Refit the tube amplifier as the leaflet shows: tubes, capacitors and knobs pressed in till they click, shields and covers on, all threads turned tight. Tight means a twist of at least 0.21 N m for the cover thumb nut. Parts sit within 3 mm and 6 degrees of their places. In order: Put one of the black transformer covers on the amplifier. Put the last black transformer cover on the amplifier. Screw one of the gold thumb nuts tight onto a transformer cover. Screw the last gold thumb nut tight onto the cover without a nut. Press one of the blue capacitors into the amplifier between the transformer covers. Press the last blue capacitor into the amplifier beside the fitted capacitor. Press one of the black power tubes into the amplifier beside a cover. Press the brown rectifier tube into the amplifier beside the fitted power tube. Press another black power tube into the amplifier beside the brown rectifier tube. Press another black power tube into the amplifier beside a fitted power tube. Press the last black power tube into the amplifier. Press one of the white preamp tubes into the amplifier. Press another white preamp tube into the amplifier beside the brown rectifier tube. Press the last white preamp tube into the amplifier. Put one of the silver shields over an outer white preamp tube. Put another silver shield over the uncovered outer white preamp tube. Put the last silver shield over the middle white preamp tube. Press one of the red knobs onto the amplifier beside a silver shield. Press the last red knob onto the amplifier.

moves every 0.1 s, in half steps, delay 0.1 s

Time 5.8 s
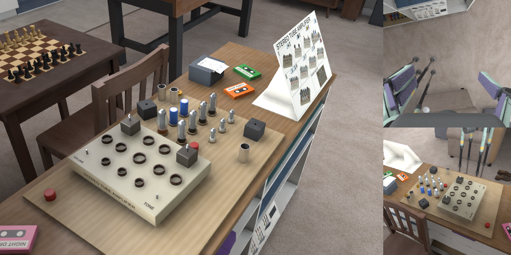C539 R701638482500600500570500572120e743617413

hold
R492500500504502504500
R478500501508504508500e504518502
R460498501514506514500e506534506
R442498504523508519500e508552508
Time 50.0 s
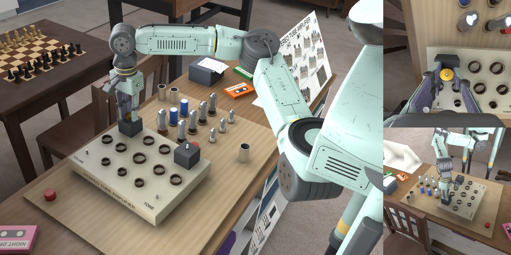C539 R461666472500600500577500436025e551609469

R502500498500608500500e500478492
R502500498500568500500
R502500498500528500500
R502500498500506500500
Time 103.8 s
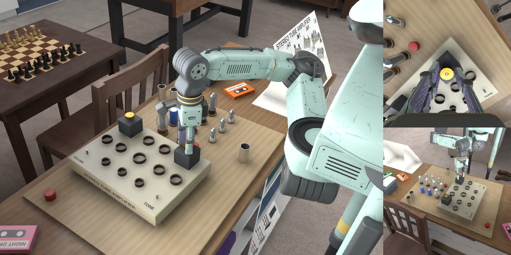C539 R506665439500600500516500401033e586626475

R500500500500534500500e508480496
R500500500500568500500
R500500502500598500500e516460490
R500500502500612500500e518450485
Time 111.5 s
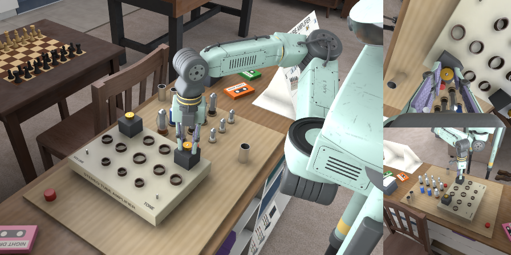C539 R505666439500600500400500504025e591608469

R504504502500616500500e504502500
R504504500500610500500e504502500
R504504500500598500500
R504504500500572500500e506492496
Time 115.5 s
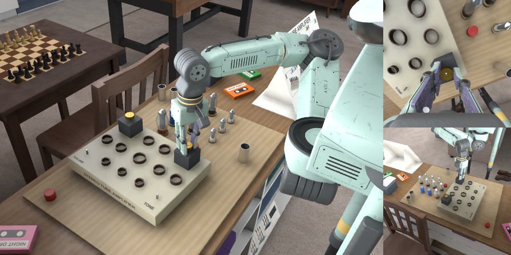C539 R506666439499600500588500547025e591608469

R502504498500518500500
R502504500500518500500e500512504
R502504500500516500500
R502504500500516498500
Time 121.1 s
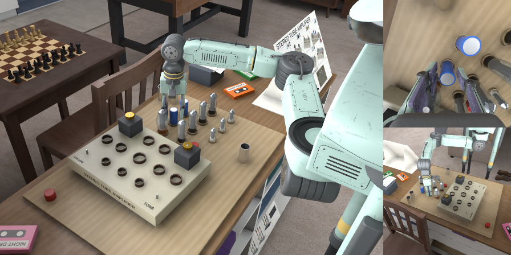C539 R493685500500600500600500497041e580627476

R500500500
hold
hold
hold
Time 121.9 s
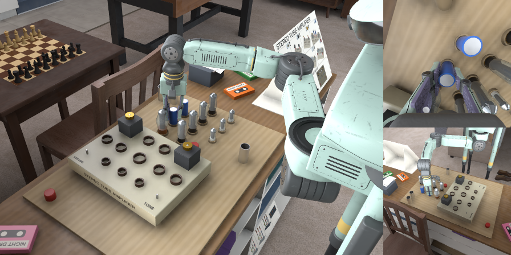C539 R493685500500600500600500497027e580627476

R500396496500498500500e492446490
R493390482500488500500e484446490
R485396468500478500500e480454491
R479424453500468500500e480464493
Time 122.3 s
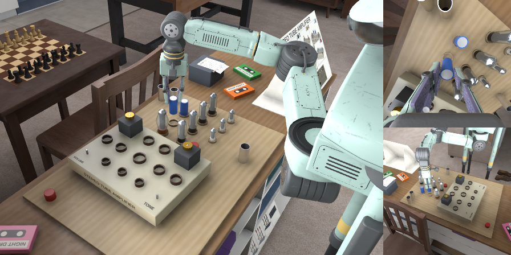C539 R493664499500600500600500499029e579617474

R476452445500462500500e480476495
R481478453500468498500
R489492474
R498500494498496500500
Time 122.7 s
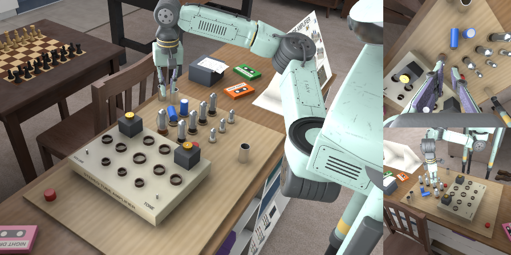C539 R489653490499600500598500521016e575612473

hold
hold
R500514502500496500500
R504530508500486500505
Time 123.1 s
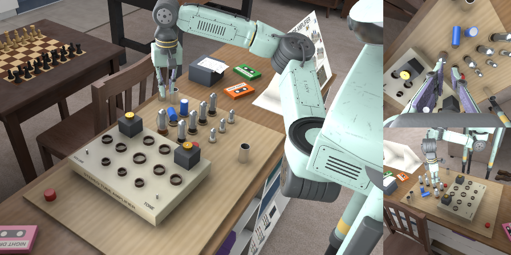C539 R488653488500600500597500524016e575612473

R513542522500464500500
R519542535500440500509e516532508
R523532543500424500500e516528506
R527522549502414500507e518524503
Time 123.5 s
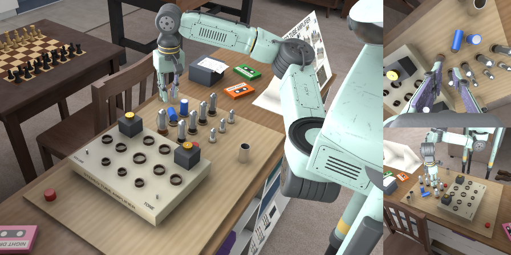C539 R491660492500600499589500546024e577618474

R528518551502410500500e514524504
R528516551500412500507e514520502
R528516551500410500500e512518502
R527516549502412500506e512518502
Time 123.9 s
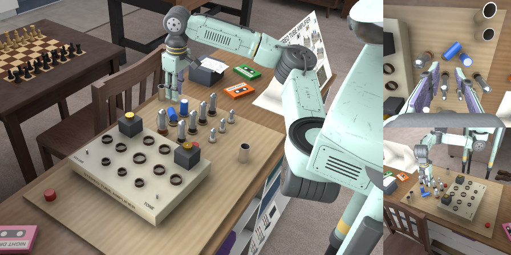C539 R495663501500600500553500585032e580622475

R525522545502416500500e510518502
R525534543502422500500
R517540530500448500500
R508540514500476500500
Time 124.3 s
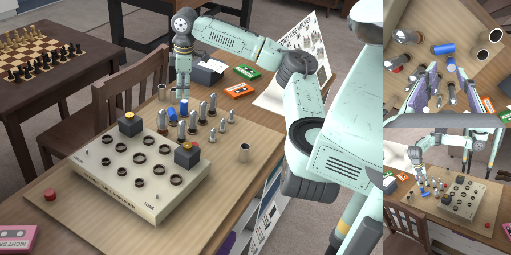C539 R501668511500600500495500600041e582626475

R500524504502492500500
R500510502
hold
hold
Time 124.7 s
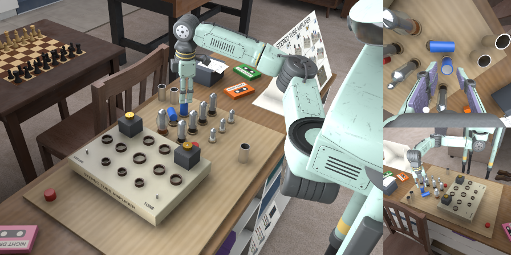C539 R502674514500600500477500597041e583630476

R500522498
R502544496
R502556496e506522502
R500550498500500500475
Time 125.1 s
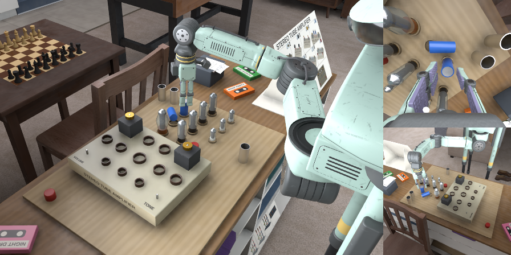C539 R503678514500600500477500597041e583632476

R500532500
R500514500
hold
hold
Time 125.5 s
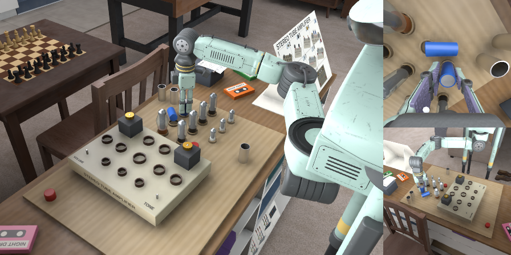C539 R502685514500600500477500597028e584635476

hold
hold
R502478500
R500450498
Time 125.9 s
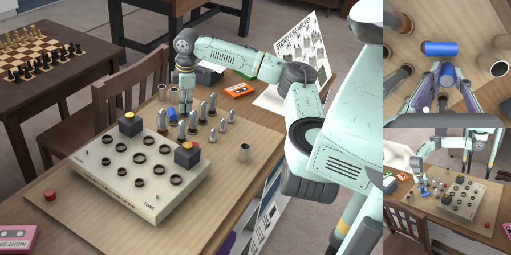C539 R502685514499600501477499597027e584635476

R498418492
R491402482e486440496
R481400465e488420490
R470412443e486424488
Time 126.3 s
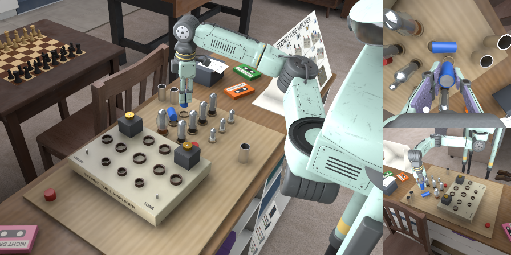C539 R502674513499600500477500597027e583628475

R462436423e480450493
R455456411e478468495
R453470403e474478497
R451474401e468480497
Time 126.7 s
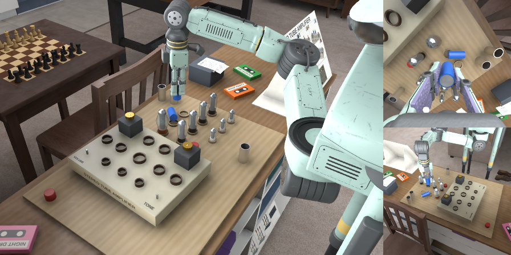C539 R495657498500600501477499597027e580616473

R451478401e464482497
R449478399498500500500e458482497
R451488399e454482495
R453504405e456492497
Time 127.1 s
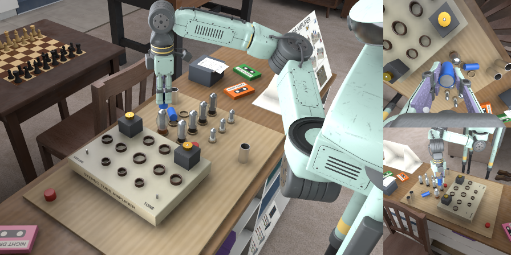C539 R485652477500600501477499597027e572612473

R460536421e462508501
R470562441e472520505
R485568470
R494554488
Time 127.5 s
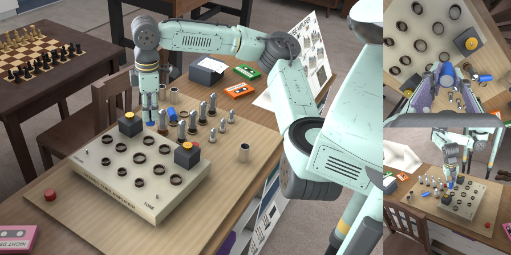C539 R477658461500600501477500597027e565612473

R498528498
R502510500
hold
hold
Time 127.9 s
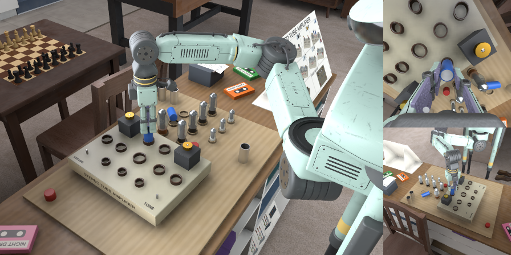C539 R476665459500600500477500597027e564616474

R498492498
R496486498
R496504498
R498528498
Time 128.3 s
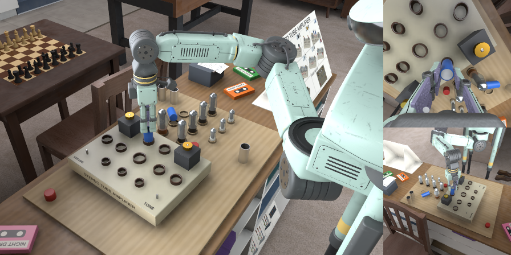C539 R476664459500600500477500597027e564616473

R500538500
R500528500
R500514498
R500504498
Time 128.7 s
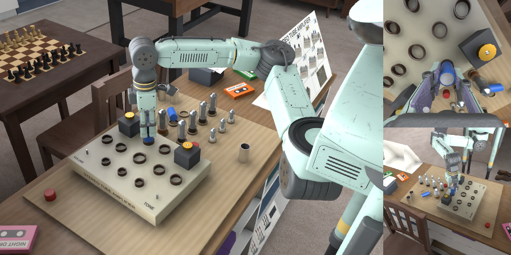C539 R475669459500600500477500597027e564619474

R500490498e500490498
R500480498e500484496
R500480498
R500492500
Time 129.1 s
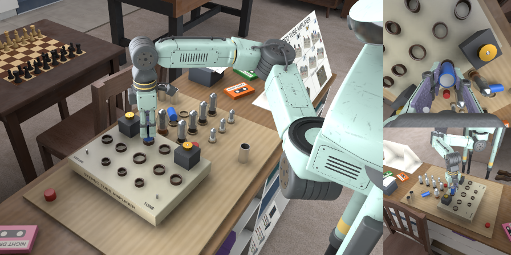C539 R475668459500600500477500597027e564617474

hold
hold
R500488500
R500476500
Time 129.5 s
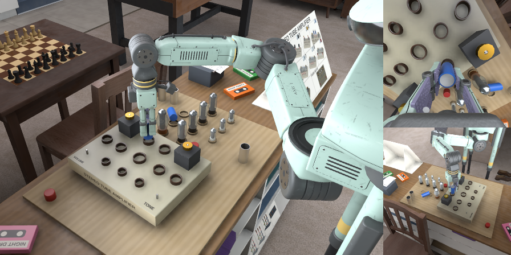C539 R475667459500600500477500597027e564617474

R500470500
R500476500
R500486500
hold
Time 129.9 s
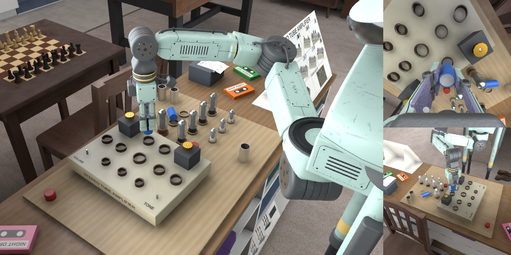C539 R475662459500600500477500597027e564615473

hold
hold
R502500502500500506500
R504504504498500512500
R506516504498500510500
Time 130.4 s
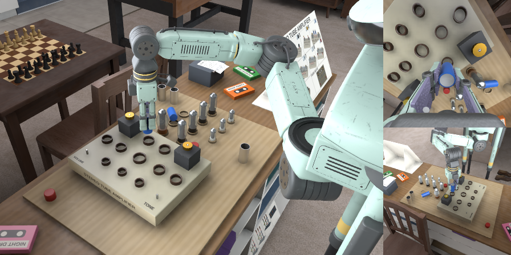C539 R475662459499600500477500597027e564615473

R504530502e514512504
R500540500
R500540500
R500534498
